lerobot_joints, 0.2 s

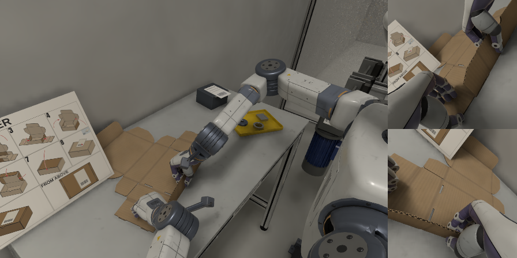R joints 88 25 -107 110 53 -75 97, 496 -36 23, -15 1 -99, 99 -5 -15, 0, tips 12 37 123, 21 47 122, 4 51 123, -13 54 121, -29 55 110. L joints 49 54 -74 127 20 -56 59, 488 123 20, 20 -10 -97, -89 39 -23, 30, tips 16 -24 125, 21 -69 125, 4 -69 125, -13 -70 122, -27 -72 109. Torso joints 686. Base. Camera 171 491 675, 41 -71 -57, -84 -54 7
{"right_j1.pos": 87.9, "right_j2.pos": 25.4, "right_j3.pos": -106.7, "right_j4.pos": 110.1, "right_j5.pos": 53.0, "right_j6.pos": -75.3, "right_j7.pos": 96.6, "right_grip.pos": 0, "right_thumb_x.pos": 12.3, "right_thumb_y.pos": 36.8, "right_thumb_z.pos": 123.0, "right_index_x.pos": 21.4, "right_index_y.pos": 46.9, "right_index_z.pos": 122.3, "right_middle_x.pos": 4.3, "right_middle_y.pos": 51.1, "right_middle_z.pos": 122.6, "right_ring_x.pos": -13.2, "right_ring_y.pos": 53.9, "right_ring_z.pos": 121.0, "right_little_x.pos": -28.6, "right_little_y.pos": 55.3, "right_little_z.pos": 110.3, "left_j1.pos": 48.6, "left_j2.pos": 54.3, "left_j3.pos": -73.7, "left_j4.pos": 126.6, "left_j5.pos": 20.3, "left_j6.pos": -56.3, "left_j7.pos": 58.6, "left_grip.pos": 32, "left_thumb_x.pos": 16.1, "left_thumb_y.pos": -24.1, "left_thumb_z.pos": 124.6, "left_index_x.pos": 21.0, "left_index_y.pos": -69.5, "left_index_z.pos": 125.3, "left_middle_x.pos": 4.2, "left_middle_y.pos": -69.4, "left_middle_z.pos": 125.4, "left_ring_x.pos": -12.6, "left_ring_y.pos": -69.5, "left_ring_z.pos": 121.9, "left_little_x.pos": -27.0, "left_little_y.pos": -72.4, "left_little_z.pos": 109.2, "t1.pos": 686.1, "forward.pos": 0.0, "left.pos": 0.0, "turn_left.pos": 0.0}

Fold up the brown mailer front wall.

{"right_j1.pos": 87.7, "right_j2.pos": 25.5, "right_j3.pos": -106.6, "right_j4.pos": 108.8, "right_j5.pos": 53.1, "right_j6.pos": -75.0, "right_j7.pos": 96.4, "right_grip.pos": 0, "right_thumb_x.pos": 21.4, "right_thumb_y.pos": 74.2, "right_thumb_z.pos": 101.8, "right_index_x.pos": 19.4, "right_index_y.pos": 34.9, "right_index_z.pos": 116.3, "right_middle_x.pos": 4.3, "right_middle_y.pos": 45.1, "right_middle_z.pos": 119.6, "right_ring_x.pos": -11.8, "right_ring_y.pos": 48.1, "right_ring_z.pos": 119.2, "right_little_x.pos": -29.5, "right_little_y.pos": 53.3, "right_little_z.pos": 109.8, "left_j1.pos": 48.6, "left_j2.pos": 53.4, "left_j3.pos": -73.8, "left_j4.pos": 124.4, "left_j5.pos": 19.4, "left_j6.pos": -54.9, "left_j7.pos": 58.0, "left_grip.pos": 17, "left_thumb_x.pos": 11.0, "left_thumb_y.pos": -43.7, "left_thumb_z.pos": 118.9, "left_index_x.pos": 21.0, "left_index_y.pos": -68.8, "left_index_z.pos": 125.8, "left_middle_x.pos": 4.1, "left_middle_y.pos": -69.4, "left_middle_z.pos": 125.5, "left_ring_x.pos": -12.6, "left_ring_y.pos": -69.5, "left_ring_z.pos": 121.9, "left_little_x.pos": -27.1, "left_little_y.pos": -72.2, "left_little_z.pos": 109.2, "t1.pos": 685.7, "forward.pos": 0.0, "left.pos": -0.1, "turn_left.pos": 0.0}
